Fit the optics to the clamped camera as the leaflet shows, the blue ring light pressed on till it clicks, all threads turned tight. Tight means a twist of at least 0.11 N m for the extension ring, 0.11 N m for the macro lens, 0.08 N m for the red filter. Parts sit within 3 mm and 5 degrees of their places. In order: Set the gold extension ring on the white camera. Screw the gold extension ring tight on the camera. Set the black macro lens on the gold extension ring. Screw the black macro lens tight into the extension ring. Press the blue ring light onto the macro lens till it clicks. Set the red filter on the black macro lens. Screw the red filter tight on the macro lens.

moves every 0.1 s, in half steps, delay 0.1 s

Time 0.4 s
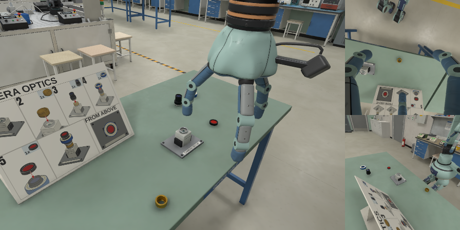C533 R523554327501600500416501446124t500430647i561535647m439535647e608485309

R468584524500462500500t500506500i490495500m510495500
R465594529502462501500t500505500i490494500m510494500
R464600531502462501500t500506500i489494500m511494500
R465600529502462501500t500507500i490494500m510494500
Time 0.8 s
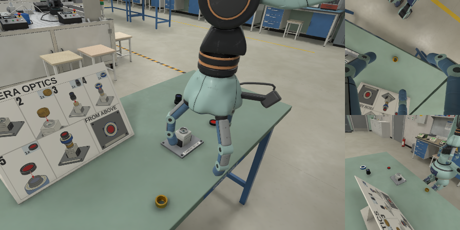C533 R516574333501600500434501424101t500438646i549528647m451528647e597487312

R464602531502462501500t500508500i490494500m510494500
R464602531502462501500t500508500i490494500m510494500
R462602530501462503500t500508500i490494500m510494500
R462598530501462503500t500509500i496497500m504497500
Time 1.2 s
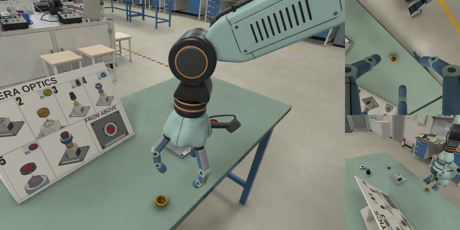C533 R508597340501600500459500409076t500447646i537522647m463522647e582492318

R465596529502462501500t500510500i496497500m504497500
R466594528502462501500t500512500i497498500m503498500
R468584524502462501500t500503500i494497499m506497499
R475568522501462503500t500513497i480489494m520489494
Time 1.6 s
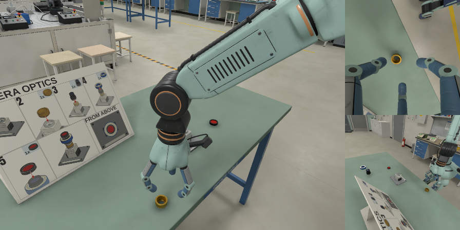C533 R501617346501600500487500401061t500459647i533519647m467519647e567501324

R483550515501468503500t500505499i494497499m506497499
R489532509502478501500t500517496i484491494m516491494
R494516505502486501500t500498502i510506503m490506503
R496506502
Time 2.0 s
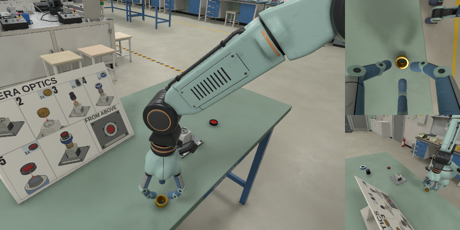C533 R499625348500600500506500400033t500471644i519511643m481511643e562506327

hold
R500500500
hold
R500506500
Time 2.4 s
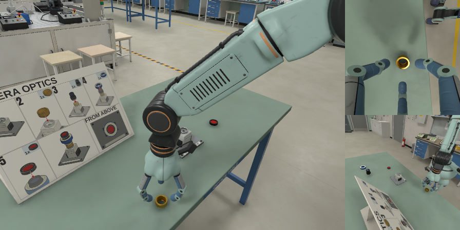C533 R498625348500600501506501400057t500464647i531518647m469518647e562506327

R500518500
R501532498
R501542498
R500538500
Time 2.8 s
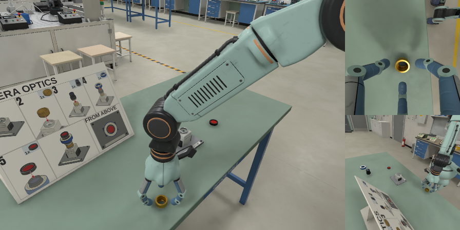C533 R499631348500600501506501400057t500464647i532518647m468518647e559508328

R502526501
R500514500
R500506500
hold
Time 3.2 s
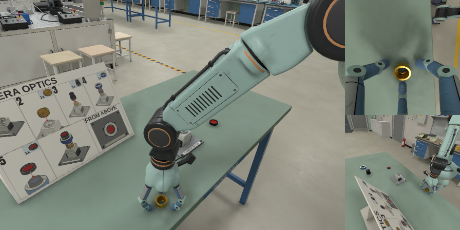C533 R499635348500600501506501400057t500464647i532518647m468518647e557510329

hold
Rt500506500i496497500m504497500
hold
Rt500506500i496497500m504497500
Rt500506500i496498500m504498500
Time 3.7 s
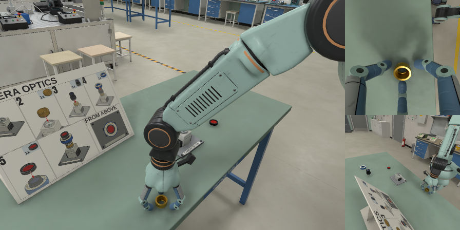C533 R499635348500600501506501400048t500469647i528516647m472516647e557510329

Rt500506500i496498500m504498500
Rt500506500i496498500m504498500
Rt500506500i496498500m504498500
Rt500506500i496498500m504498500
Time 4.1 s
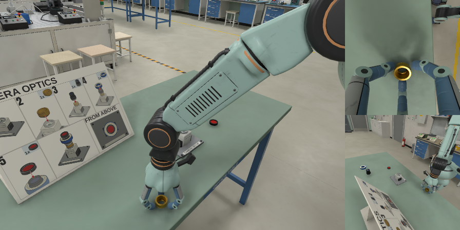C533 R499635348500600501506501400037t500476647i524514647m476514647e557510329

Rt500506500i496498500m504498500
Rt500506500i496498500m504498500
Rt500503499i497498499m503498499
Rt500507496i491495496m508495496
Rt500510494i486492493m514492493
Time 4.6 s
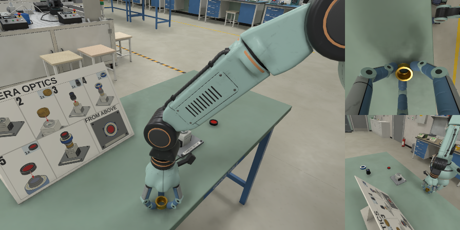C533 R499635348500600501506501400030t500480647i521513647m478513647e557510329

Rt500511494i486492493m514492493
R500496500
R500484500t500510496
R501470506
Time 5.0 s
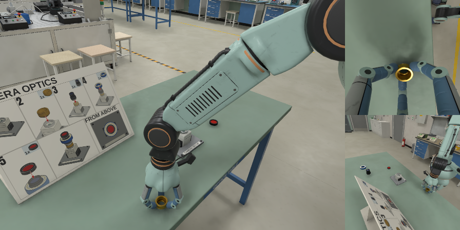C533 R499634348500600501506501400029t500481646i521512646m479512646e558510329

R507458522500496500500
R512454542500490500500
R518458569500486500500
R522466591500486500500
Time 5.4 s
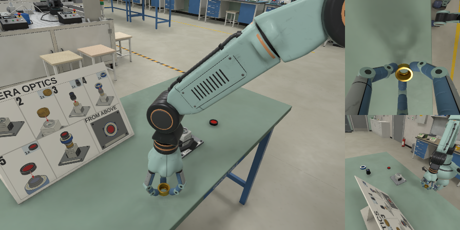C533 R501625357500600501512501401029t500481646i521512646m479512646e563506330

R524470599500484500500
R526470599501484498500
R526468599501484498500
R526470599502484501500
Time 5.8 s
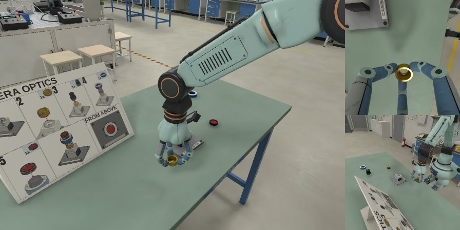C533 R507618379500600500524500403029t500481646i521512646m479512646e567507337

R525472600502484501500
R525472600501484498500
R525476598501484498500
R523482589502484501500
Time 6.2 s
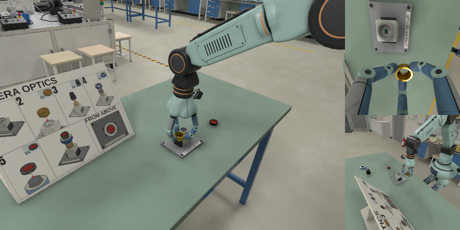C533 R513612400500600500536500407029t500481646i521512646m479512646e569512345

R521486575502484501500
R516490557501484498500
R510492541501488498500
R506496523502494501500
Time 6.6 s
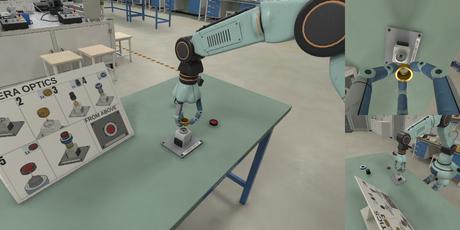C533 R516609414500600500546500411029t500481646i521512646m479512646e570516351

R503498509
hold
R500500500501500498500
hold
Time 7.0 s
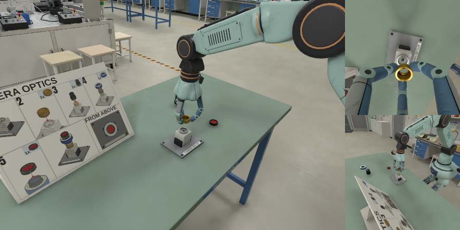C533 R517609415500600501547501412029t500481646i521512646m479512646e570516352

hold
R498512503
R498526506
R499532504
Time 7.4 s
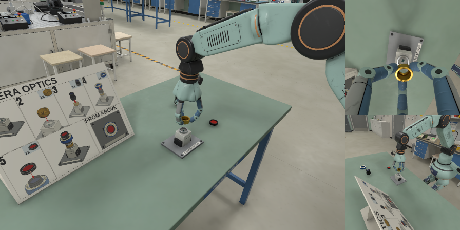C533 R517612416500600501547501412029t500481646i521512646m479512646e569518353

R501528503
R500522500
R500516500
R500510500
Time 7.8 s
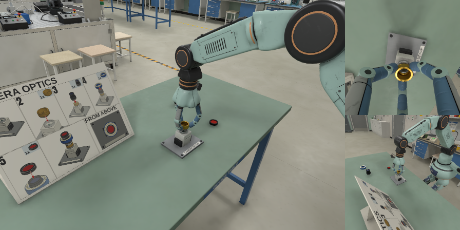C533 R517617416500600501547501412029t500481646i521512646m479512646e568520354

R500508500500502500500
R500506500500514500500
R500502500500534500500
R500500500499566502500
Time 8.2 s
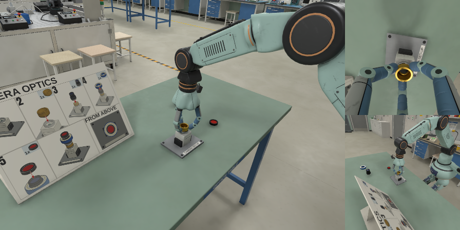C533 R517619416500600501535501406029t500481646i521512646m479512646e568520354

R501500498499594502500
R501500498500608500500
R498500499500608500500
R498500499500608500500
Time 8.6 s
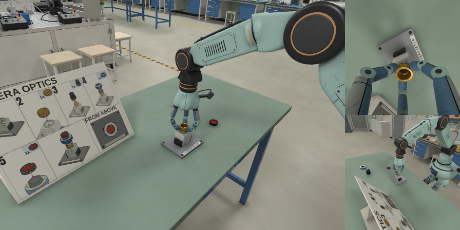C533 R517619416500600501463501407029t500481646i522511646m480512646e568520354

R498500499499610502500i485495494
R497500501499608502500
R496500499498608499500
R496500499498610499500
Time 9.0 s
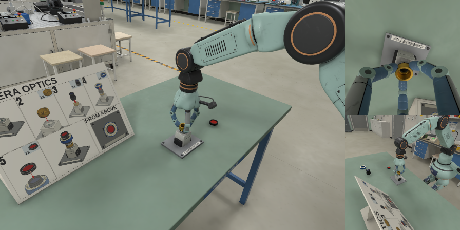C533 R517619416501600500406501465029t500480647i522510646m480512646e568520354

R494500501499608502500i484496494
R496498502501610503500
R496498502502610501500
R496498502500610500500
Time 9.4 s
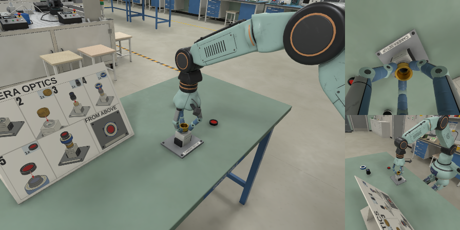C533 R517619415501600500410501544029t500480647i522510646m480511646e568520354

R495498504499608502500i484497494m511494495
R497498505499606502500
R498498503502608501500
R498498503502608501500
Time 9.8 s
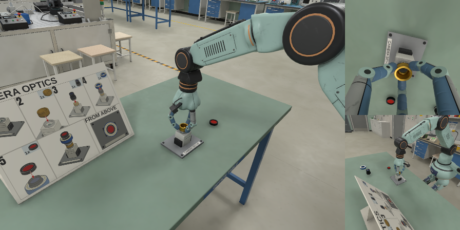C533 R517619415501600499471501596029t500479647i521510646m479511646e568520354

R499498504500608500500
R501496506500610500500
R501496506500608500500
R502496504502610501500
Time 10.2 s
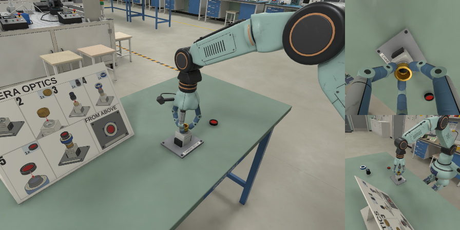C533 R517619415500600499549501587029t500479647i520511646m479511646e568520354

R502496504502610501500
R502496504500608500500
R503496502500610500500
R503496502500610500500
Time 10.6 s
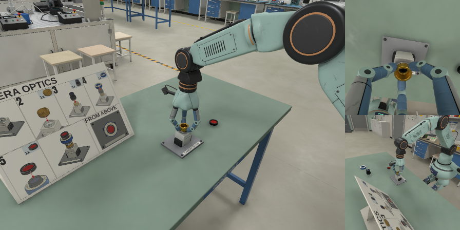C533 R516619415499600500597501524029t500479647i520511646m479511646e568520354

R503496502500610500500
R504496501500608500500
R504494501500602500500i487496494m514495494
R503494499500564500500
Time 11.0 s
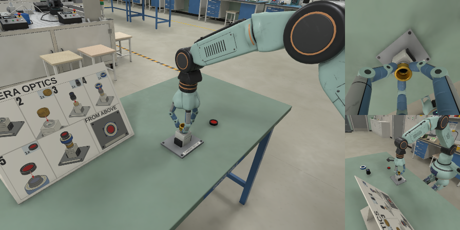C533 R516618416499600500585501447029t500480647i520511646m478511646e568520354

hold
hold
R504496498500500500500
hold
hold
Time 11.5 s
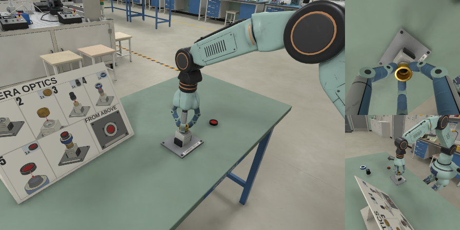C533 R516619416499600501579501438029t500480647i520511646m479511646e568520354

R504496498498496499500t500509496i490497496m511496496
R504498498498492499500t500503499i497499499m504499499
R504498498500482500500t500499500i501501500m499501500
R502498497500470500500t500497500i503502500m497502500
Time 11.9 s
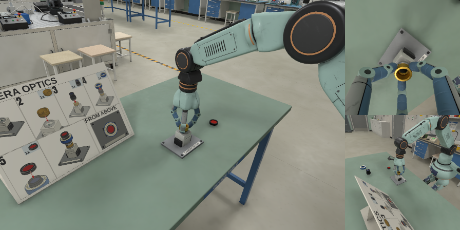C533 R517619416499600500581501441030t500479647i521511646m478511646e568520354

R501498498500446500500t500495500i504503500m496503500
R500500500500422500500t500493499i505503500m495504500
R500500500500404500500t500493499i502501500m499502500
R500500500501396498500t500497499
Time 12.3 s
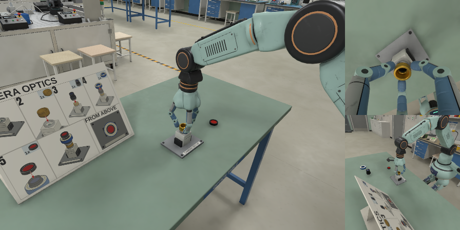C533 R517618415499600500599501484042t500472647i525514646m473514646e568520354

R500500500502392501500
R500500500502388501500t500501500
R500500500500390500500
R500500500500390500500
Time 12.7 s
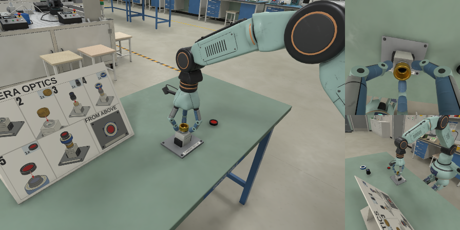C533 R517618415499600500579501562042t500470646i525514646m474514646e568520354

R500500500500392500500
R500500500501390498500
R500500500501388498500
R500500500500390500500
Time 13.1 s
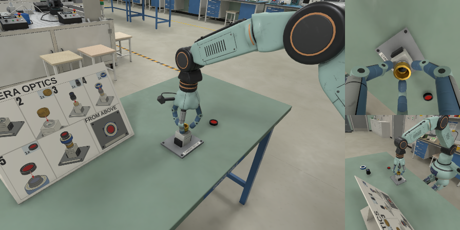C533 R517618415500600499507501600042t500471646i525514646m474514646e568520354

R500500500500392500500
R500500500500390500500
R500500500500390500500
R500500500500388500500
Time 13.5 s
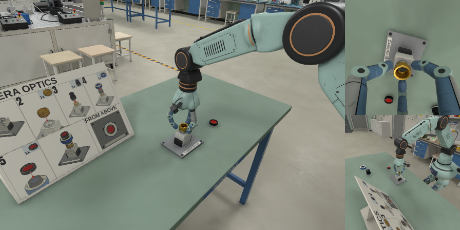C533 R517618415501600499432501573042t500471646i525514646m474514646e568520354

R500500500502390501500
R501500498502390501500
R501500498501390498500
R500500500501390498500
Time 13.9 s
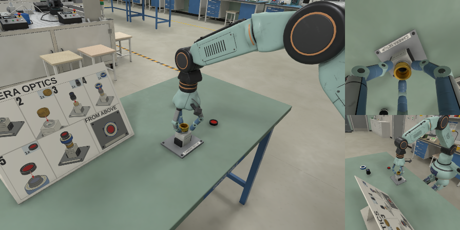C533 R517618415500600500400500499042t500471646i525514646m474514646e568520354

R500500500500388500500
R500500500500390500500
R500500500502390501500
R500500500502392501500
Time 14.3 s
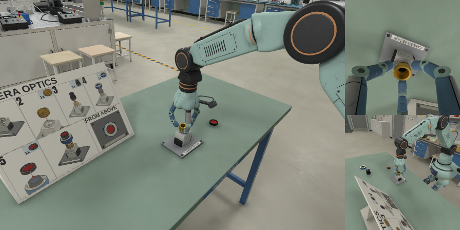C533 R517618415500600500433500425042t500471646i525514646m474514646e568520354

R500498500501388498500
R500500500501388498500
R500500500500390500500
R500500500502398501500
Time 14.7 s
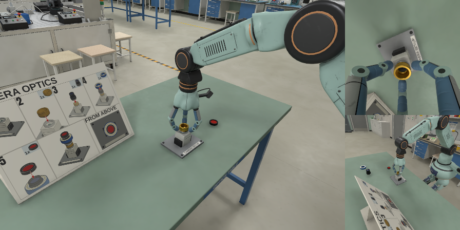C533 R517618415500600500510500401042t500471646i525514646m474514646e568520354

R500500500502436501500
R500500500500478500500
R500500500
hold
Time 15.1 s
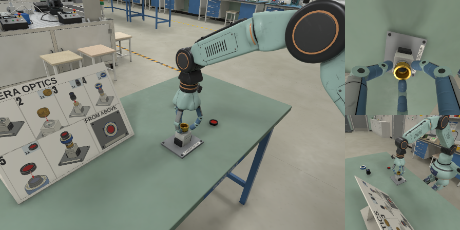C533 R517618415500600501548501412042t500471646i525514646m474514646e568519354

Rt500504500i497498500m504498500
R500500500500502500500
R500500500500506500500t500504500i497498500m504498500
R500500500500516500500t500504500i497498500m504498500
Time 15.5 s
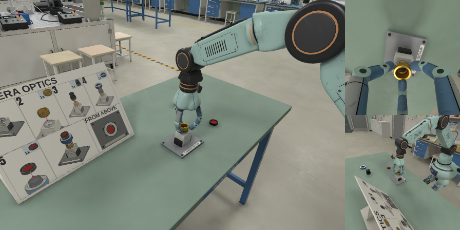C533 R517618415500600501546501411035t500474646i522512646m478513646e568519354

R500500500500530500500t500504500i497498500m504498500
R500500500500554500500t500499500i496498500m504498500
R500500500500576500500t500502499i498499499m503498499
R500500500500592500500t500507497i492497496m507495496
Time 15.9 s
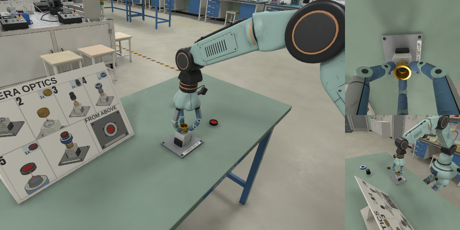C533 R517618415500600501509501400032t500475647i521511647m480512647e568519354

R500500500498604499500t500512496i488494495m512492494
R500500500498608499500i487494494m513491493
R500500500500610500500
R500500500499612502500t500510496
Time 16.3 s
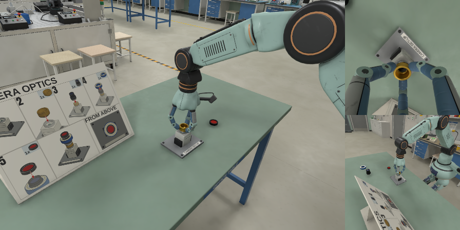C533 R517618415501600501434501425030t500477646i520511646m481512646e568520354

R500500500499610502500m512490494
R500500500500610500500
R500500500500612500500
R500500500497610501500
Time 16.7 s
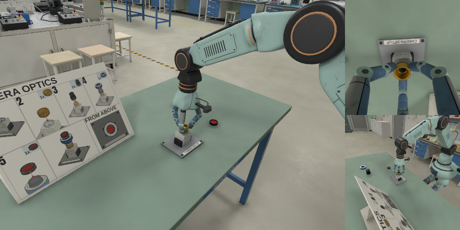C533 R517618415501600501400501498029t500477646i520511646m481512646e568520354

R500500500497610501500
R500500500500610500500
R500500500500612500500
R500500500499608502500
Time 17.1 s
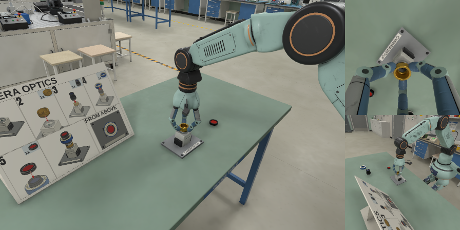C533 R517618415501600500431501573029t500477646i520511646m481512646e568520354

R500500500499608502500
R501500498500610500500m512489494
R501500498500610500500
R500500500499608502500
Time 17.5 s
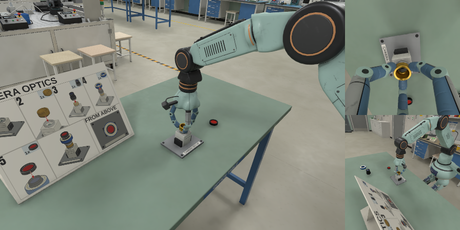C533 R517619415500600500507500600029t500477646i520511646m481512646e568520354

R500500500499610502500
R501500498500610500500
R501500498500612500500
R501500498499610502500
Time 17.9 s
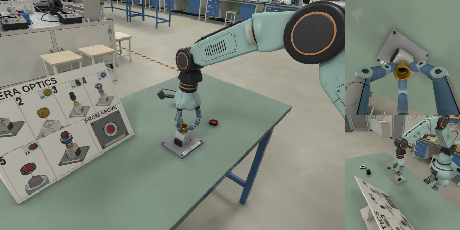C533 R517619415500600500578500563029t500477646i520511646m481512646e568520354

R500500500499612502500
R500500500498610499500
R498500499498610499500
R498500499500608500500
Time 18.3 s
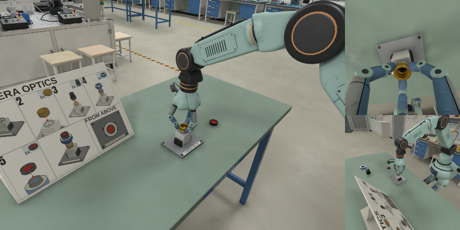C533 R517619415500600500599500485029t500477646i520511646m481512646e568520354

R501500498500604500500
R500500500500564500500m511489493
R500500500500524500500
hold
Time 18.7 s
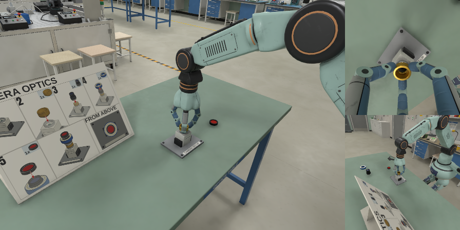C533 R517619415499600500579501439029t500477646i520511646m481511646e568520354

hold
R498500499500496500500t500508497i491496497m508492496
R498500499500492500500t500503499i497499499m503497499
R500500500500484500500t500499500i501500500m499501500
